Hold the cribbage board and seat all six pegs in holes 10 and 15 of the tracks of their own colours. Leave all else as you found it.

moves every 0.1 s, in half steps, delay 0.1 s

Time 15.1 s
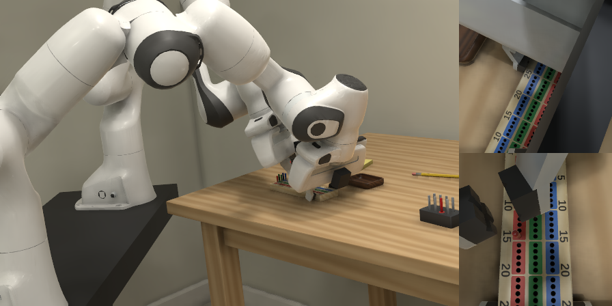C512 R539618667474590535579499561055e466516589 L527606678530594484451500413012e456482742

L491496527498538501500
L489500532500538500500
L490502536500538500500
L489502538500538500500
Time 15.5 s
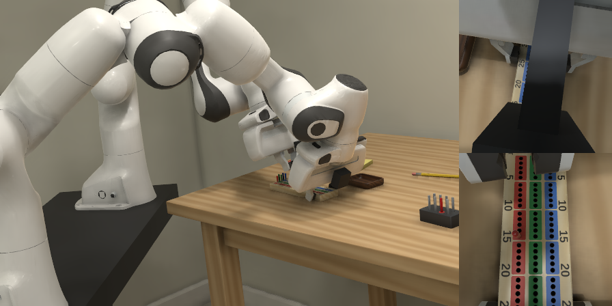C512 R539618667474590535579499561055e466516589 L525604684524594476428500430012e457481752

L489502538499536503500
L488500537499536503500
L490500536500538500500
L489502532500538500500
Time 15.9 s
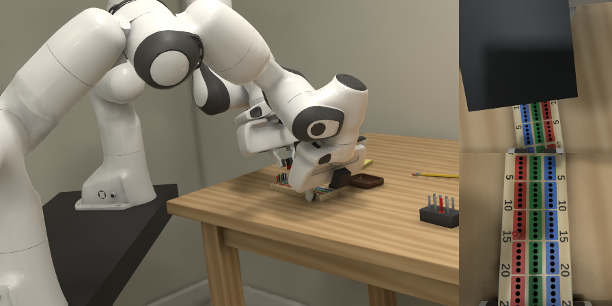C512 R539618667474590535579499561055e466516589 L522605691517594470413500450012e459482766

L491502527499538503500
L495508521499536503500
L499516515500534500500
L498518507500526500500
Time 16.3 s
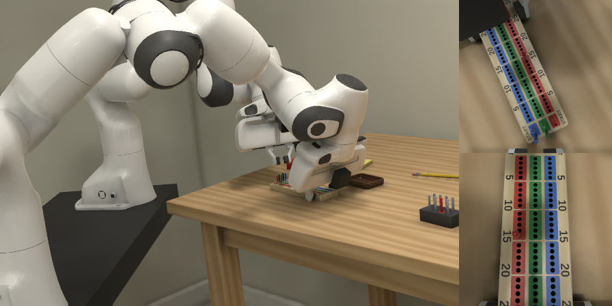C512 R539618667474590535579499561055e466516589 L520605698507594466402500481012e460486781

L500516504499516503500
L500510500501508502500
L500504500500502500500
hold
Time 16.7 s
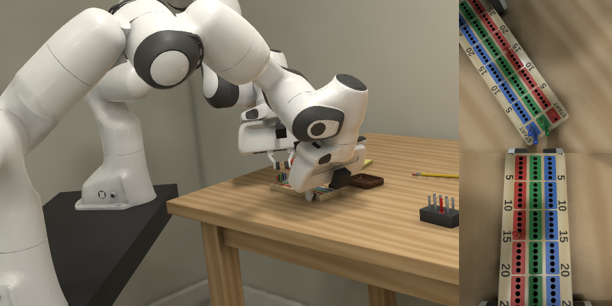C512 R539618667474590535579499561055e466516589 L520608699501594466400500496012e463490785

hold
L502512499
L502524499
L502524499
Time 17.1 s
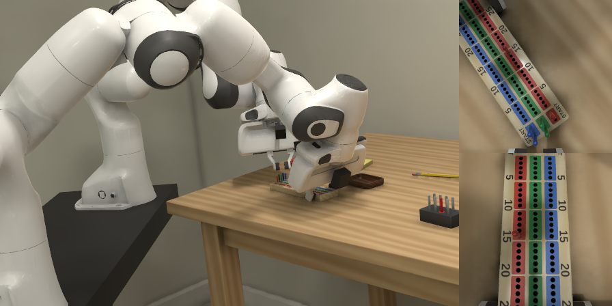C512 R539618667474590535579499561055e466516589 L520609699501594466400500496012e464491785

L500516500
L500510500
hold
L500502500
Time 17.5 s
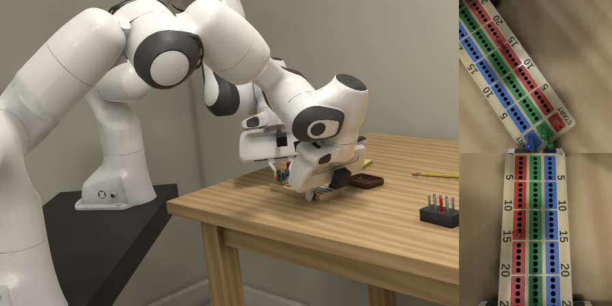C512 R539618667474590535579499561055e466516589 L520613699501594466400500496012e467492784

L500500500500500500488
L500500500
hold
hold
hold
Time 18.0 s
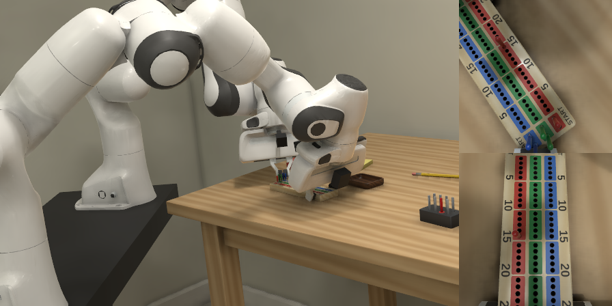C512 R539618667474590535580499561055e466516589 L520613699501594466400500496003e467492784

L500498500
L500492500
L500488500
L500486500
L500482500
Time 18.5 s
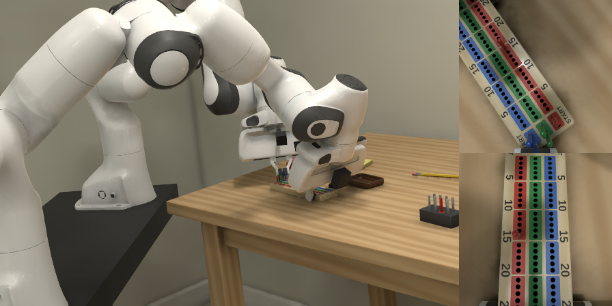C512 R539618667474590535579499561055e466516589 L520612699501594466400500496003e466492784

L502478499e485494512
L503472497e485494512
L507472491e488494509
L520478475e505502496
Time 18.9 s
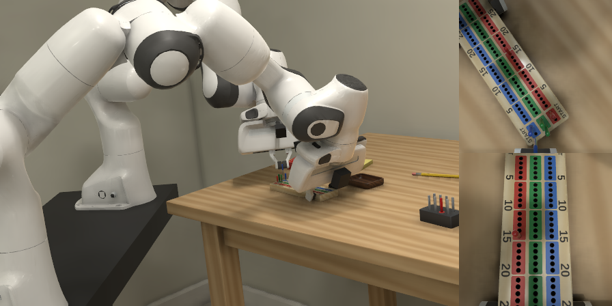C512 R539618667474590535579499561055e466516589 L520607699501594466400500496003e463490786

L532486460e523510483
L537500452e536518471
L536512454e539522468
L526522467e532520473
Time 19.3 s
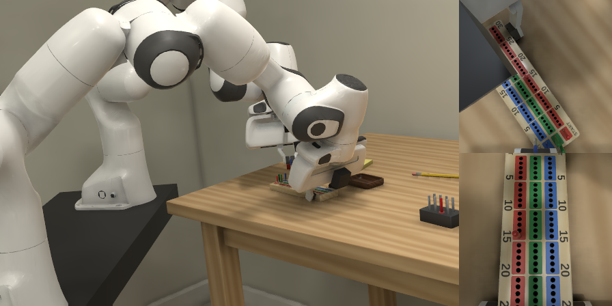C512 R539618667474590535579499561055e466516589 L526604691501594466400499496003e467492783

L511522485e521514483
L503518497e512508491
L502512499e507504495
R493520498 Le503502497
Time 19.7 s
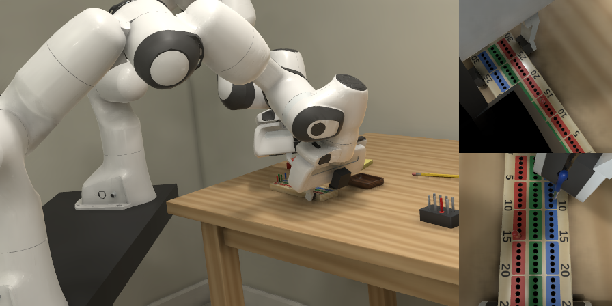C512 R539618667474590535579499561055e466516589 L529608687501594466400500496003e472496779

L500502500
hold
hold
L500508500
L500516500
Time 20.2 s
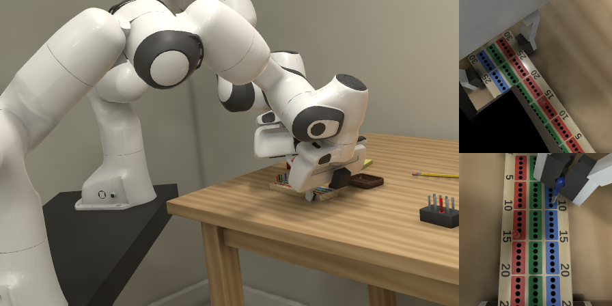C512 R539618667474590535579499561055e466516589 L529609687501594466400500496003e473496779

L500520500
L500520500
L498518501
L498516501
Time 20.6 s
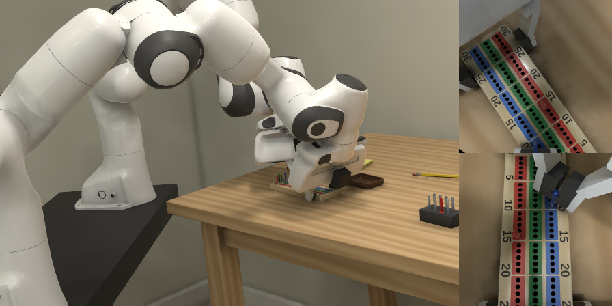C512 R539618667474590535579499561055e466516589 L529612687501594465400500496003e474497778

L498510501
L498510501
hold
hold
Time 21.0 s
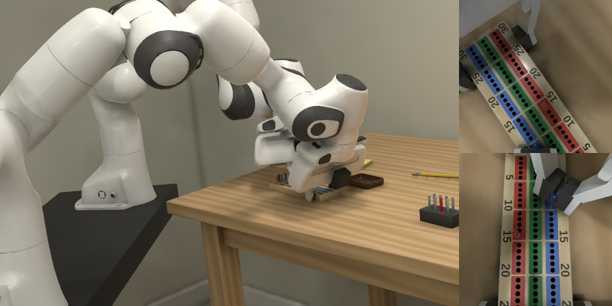C512 R539618667474590535579499561055e466516589 L529614687502594465400500496003e475498777

L500506500
L500502500500500500510
L500502500500500500509
hold
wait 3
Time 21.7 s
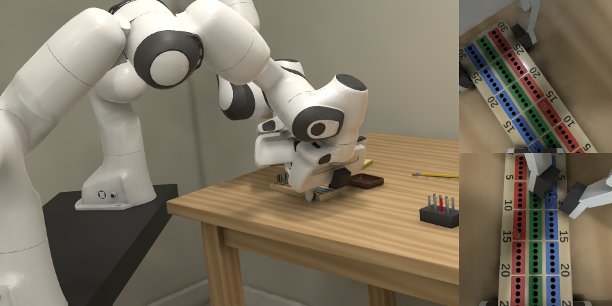C512 R539618667474590535579499561055e466516589 L529614687502594465400500496012e475498777

L500498500
L500488500
L500476500502496499500
L497468503502484499500
L490468508500470500500
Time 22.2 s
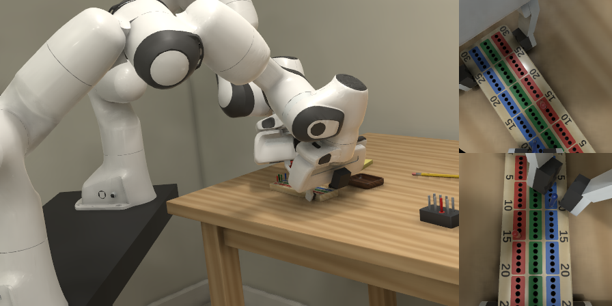C512 R539618667474590535579499561055e466516589 L529611687502594466400500495012e473496777

L472472523500462500500
L456480536500462500500
L450498543501462502500
L454514537501464502500
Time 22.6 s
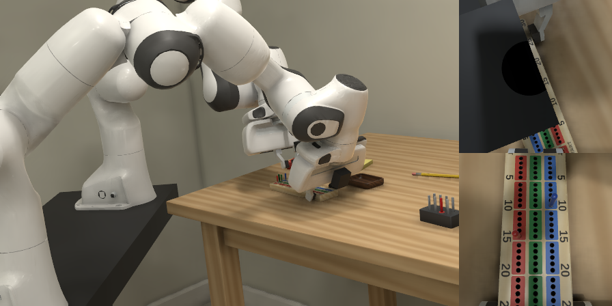C512 R539618667474590535579499561055e466516589 L523605692511594468405501469012e462485772

R493520498 L471520524500470500500
L488516509500478500500
L500510500500488500500
hold
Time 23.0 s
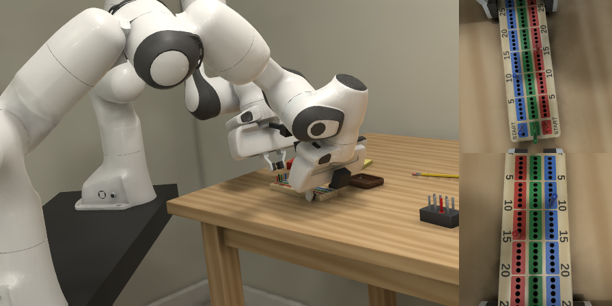C512 R539618667474590535579499561055e466516589 L517608697518594471415500447012e456480763

hold
L500500500
L500502500
L500512500
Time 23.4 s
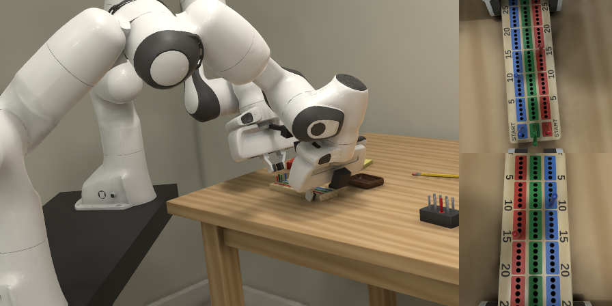C512 R539618667474590535579499561055e466516589 L517608697519594471416500446012e456480762

L500522500
L501522502
L501516502
L502510499
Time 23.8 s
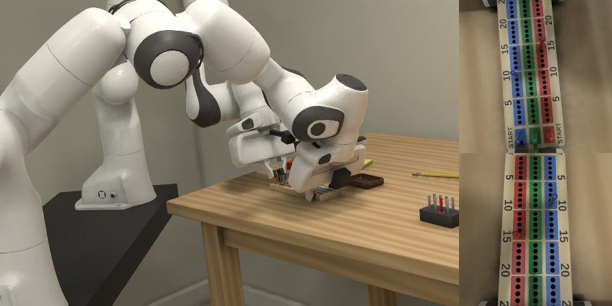C512 R539618667474590535579499561055e466516589 L517612697519594471416500446012e459481760

hold
L500502500
hold
L500500500503500501488
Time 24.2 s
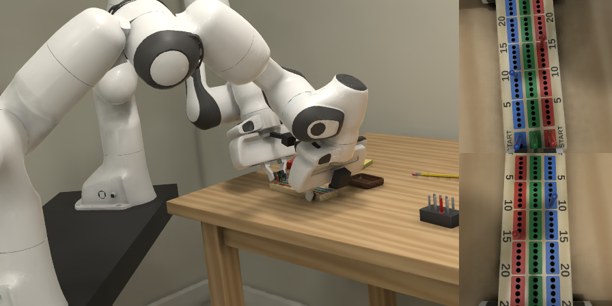C512 R539618667474590535579499561055e466516589 L517613697519594471416500446012e460482758

hold
L502500499500500500500
hold
hold
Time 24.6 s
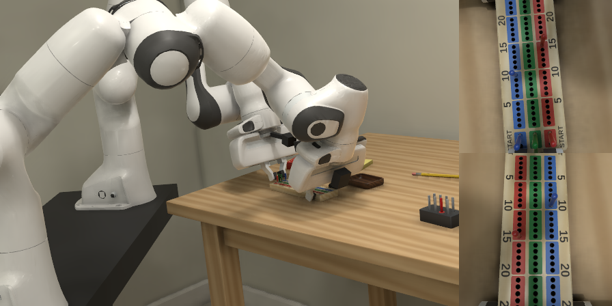C512 R539618667474590535579499561055e466516589 L517613697518594472416500446010e460482758

L500500500
L500498500
L500494500
L500490500
L500486500
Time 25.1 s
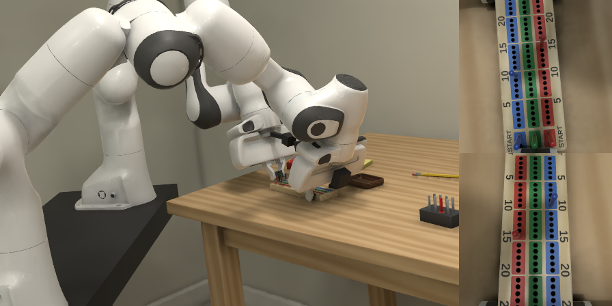C512 R539618667474590535579499561055e466516589 L517613697518594472416500446003e460482759

L500484500
L500480500
L502476499500508500500
L503474497500522500500
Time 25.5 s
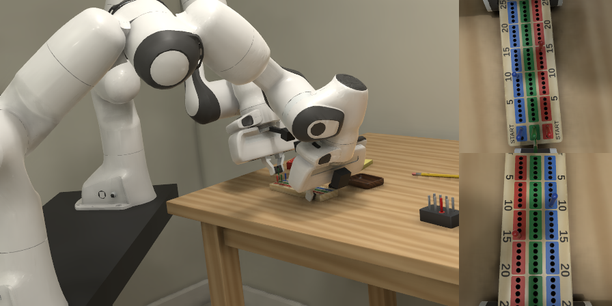C512 R539618667474590535579499561055e466516589 L517609697518594472416500446003e457480761

L514476486498530501500
L527480470498532501500
L537488456499532503500e544538543
L541494446498532501500e556546528
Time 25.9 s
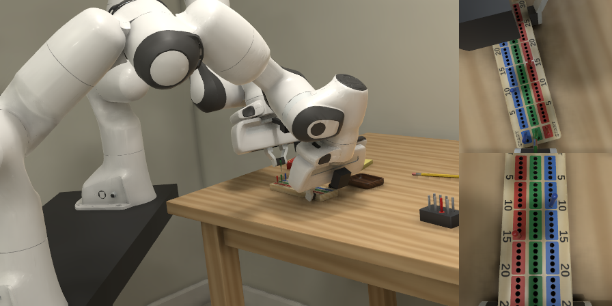C512 R539618667474590535579499561055e466516589 L520604694513594469407501465003e458482771

L543504445500530500500e557548515
L538512449500530500500e555550505
L530518465499526498500
L516522481499516498500
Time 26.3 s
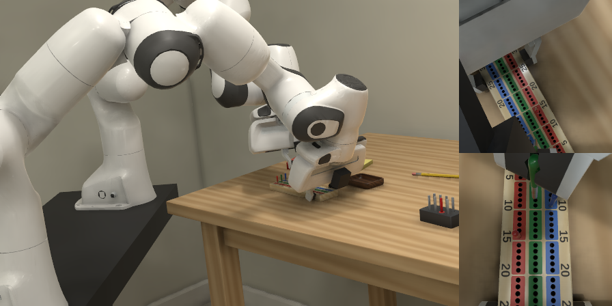C512 R539618667474590535579499561055e466516589 L528605682503594467401499488003e471493776

L505520492
L501516497
L502508499500500500500
L500504500
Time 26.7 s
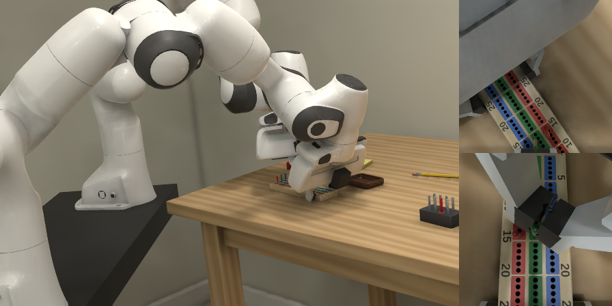C512 R539618667474590535579499561055e466516589 L531609680502594466400500496003e475497774

hold
hold
hold
L500508500
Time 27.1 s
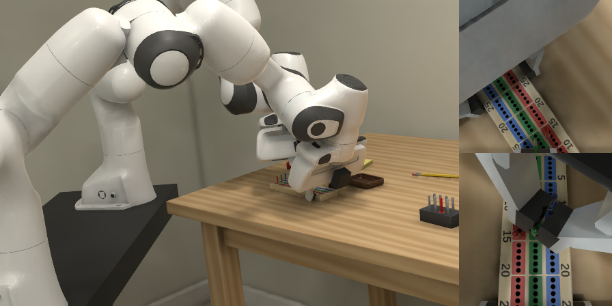C512 R539618667474590535579499561055e466516589 L530609680501594466400500496003e476498774

L501516502
L500520500
L500520500
L500518500
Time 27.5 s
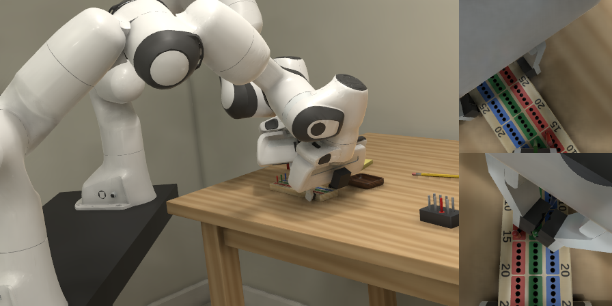C512 R539618667474590535579499561055e466516589 L530612680501594466400500496003e477499774

L498516501
L498510501
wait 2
L498506501500500500500
L500502500500500500510
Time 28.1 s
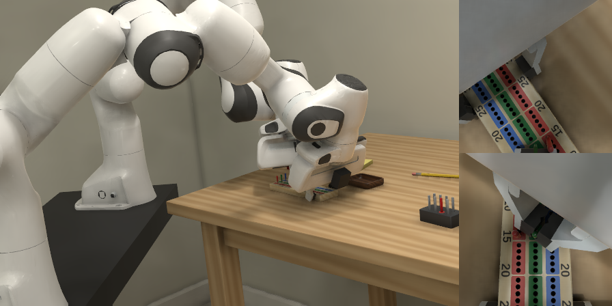C512 R539618667474590535579499561055e466516589 L530614680502594466400500496003e478500773

L500502500500500500509
hold
hold
hold
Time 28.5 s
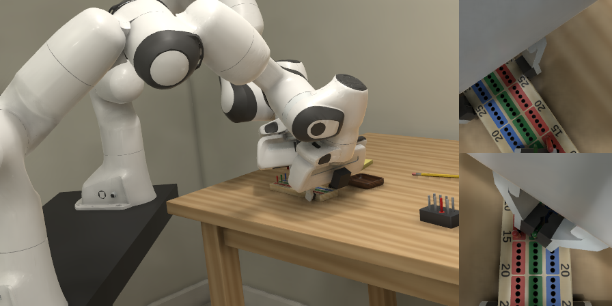C512 R539618667474590535579499561055e466516589 L530614680502594465400501496004e478500773

hold
L502498499
L500488500
L501476502501500502500
L498468507
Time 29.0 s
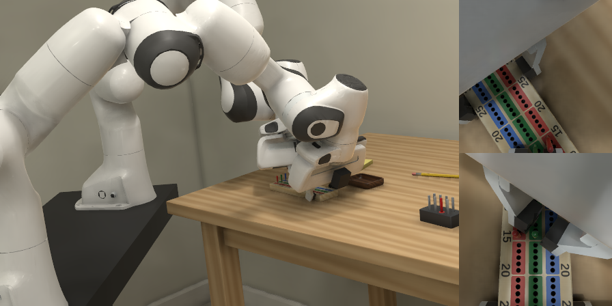C512 R539618667474590535579499561055e466515589 L530613679502594465400501496012e477499773

L494468513
L479472540
L467480564
L462496574500500500500
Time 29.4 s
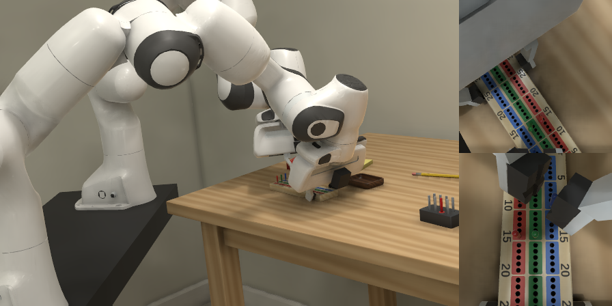C512 R539618667474590535579499561055e466515589 L528606684502594466400500496012e472495778

R493520498 L465512565
R493520498 L479520540
L493518515
L498510501
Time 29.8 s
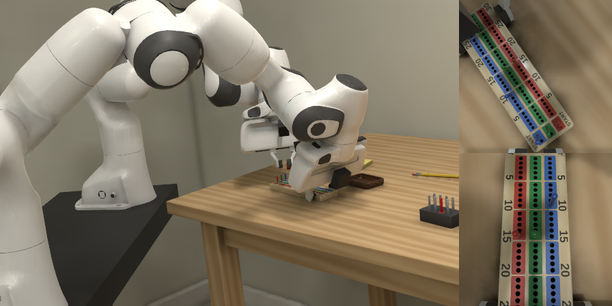C512 R539618667474590535579499561055e466516589 L521607697502594466400501496012e464490784

hold
hold
L502500499
L502502499
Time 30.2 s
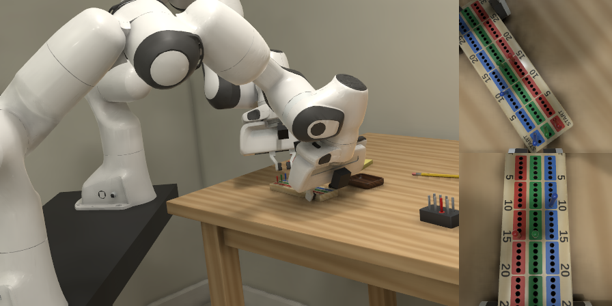C512 R539618667474590535579499561055e466516589 L521608697502594466400500496012e465491784

L500512500
L500522500
L501524502
L500518500
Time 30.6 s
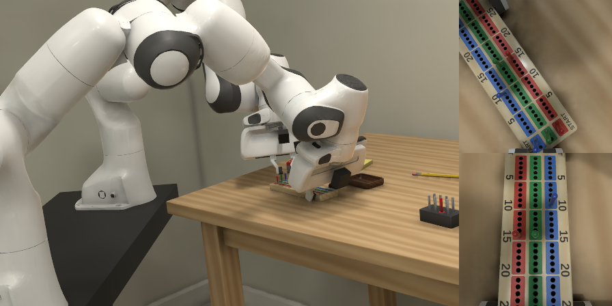C512 R539618667474590535579499561055e466516589 L521611697501594466400500496012e467492784

L500510500
hold
hold
L500500500500500500488
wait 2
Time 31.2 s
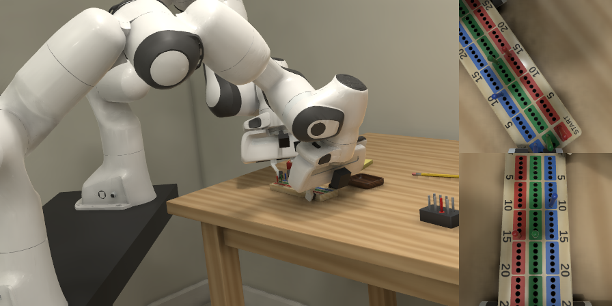C512 R539618667474590535579499561055e466516589 L521613697501594466400500496012e468493783

hold
hold
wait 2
L502498499
L502492499
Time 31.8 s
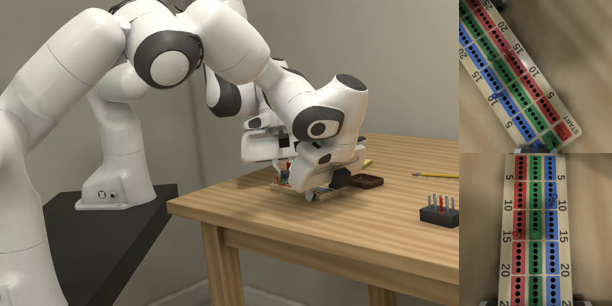C512 R539618667474590535579499561055e466516589 L521613697502594466400500496003e468493783

L502488499
L500486500
L500480500
L502476499
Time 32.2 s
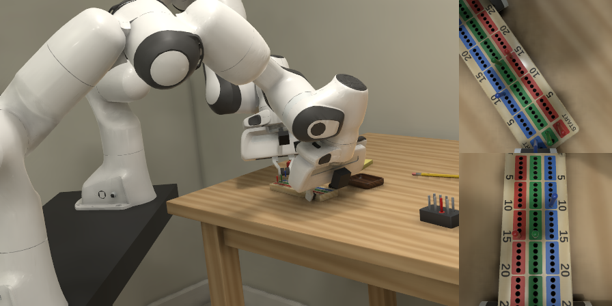C512 R539618667474590535579499561055e466516589 L521611697501594466400500496003e467492783

L505474496
L508474488
L524478467
L538486449
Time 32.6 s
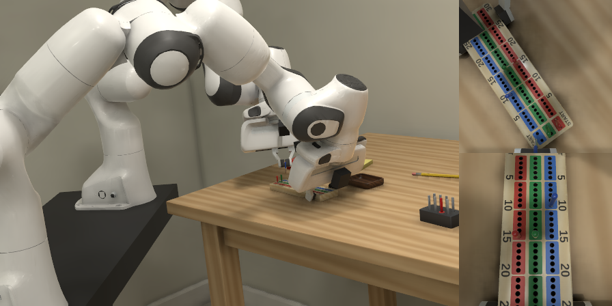C512 R539618667474590535579499561055e466516589 L522605696502594466400500496003e464490785

L547502439e544528470
L544512442
L532522460
L516522479
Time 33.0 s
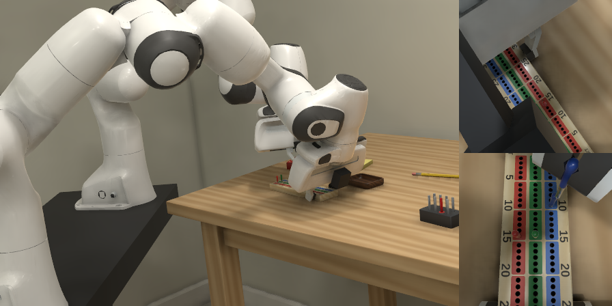C512 R539618667474590535579499561055e466515589 L531605684501594466400499496003e472496779

R494520500 L506518493
L501512497
hold
hold
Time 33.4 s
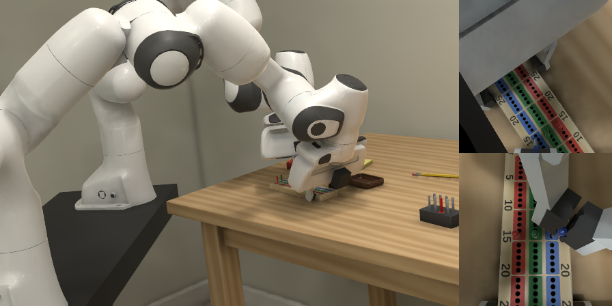C512 R539618667474590535579500561055e466516589 L533609681501594466400500496003e476498776

R493520498
hold
L500502500
L500510500
L500516500
L500520500
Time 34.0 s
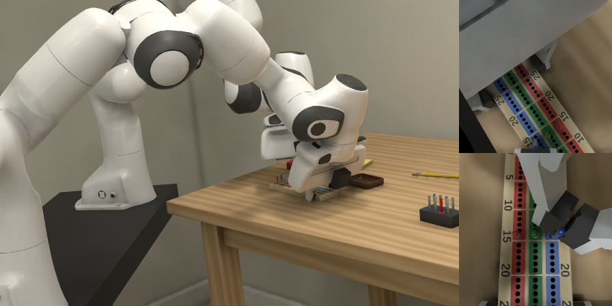C512 R539618667474590535579499561055e466516589 L533609681502594466400500496003e476499775

L500520500
L498518501
L498516501
L498512501
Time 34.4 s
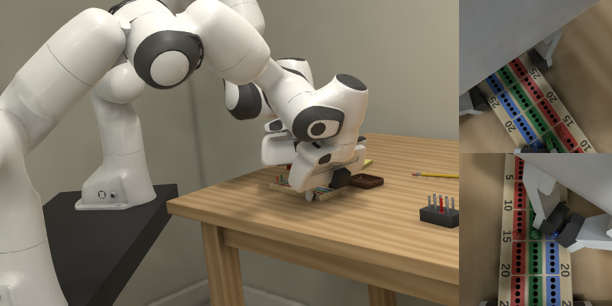C512 R539618667474590535579500561055e466516589 L533613682502594466400500496003e478500775

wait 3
L500506500
L500502500500500500510
L500502500500500500509
hold
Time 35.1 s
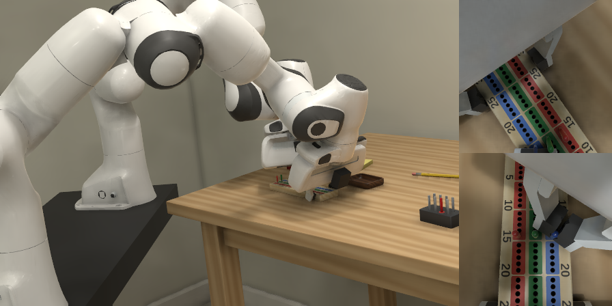C512 R539618667474590535579500561055e466516589 L533614682502594465400500496003e478501774

hold
hold
hold
L500498500
L500486500
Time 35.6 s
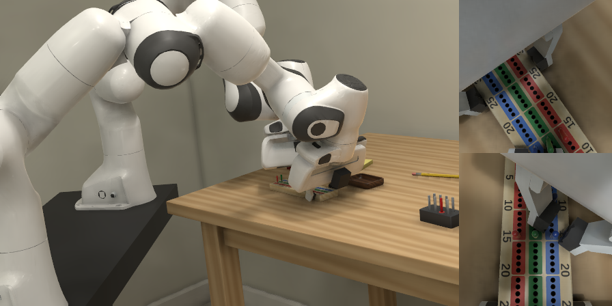C512 R539618667474590535579500561055e466516589 L533614682502594466400500496012e478501774

L500476500
L497470503
L490468512
L469472531
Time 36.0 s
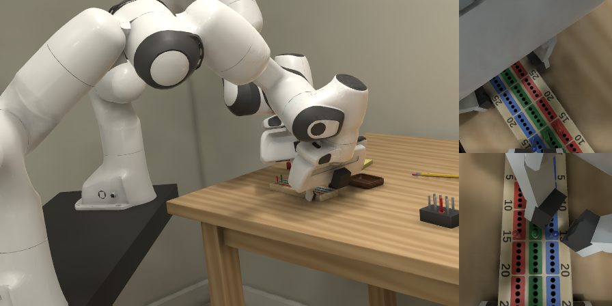C512 R539618667474590535579500561055e466516589 L533610682502594466400500496012e476498776

L448480550
R494520500 L440496557
L446512550501502502500
L467520532
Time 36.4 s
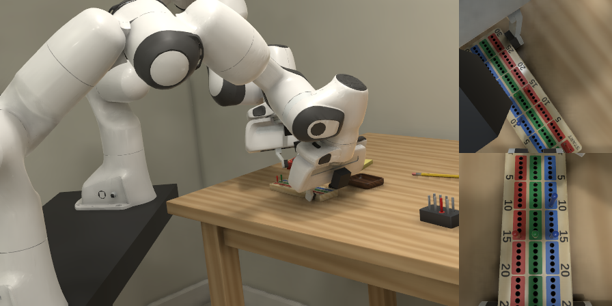C512 R539618667474590535579500561055e466516589 L523605691503594466400501495012e466491781

R493520498 L486518514
hold
L500504500
hold
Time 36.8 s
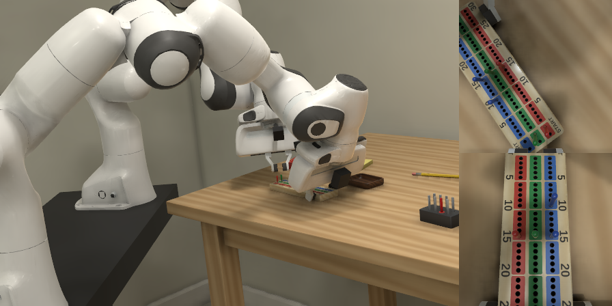C512 R539618667474590535579500561055e466516589 L518608695501594466400500496012e465490783

hold
L500512500
L500522500
L500524500
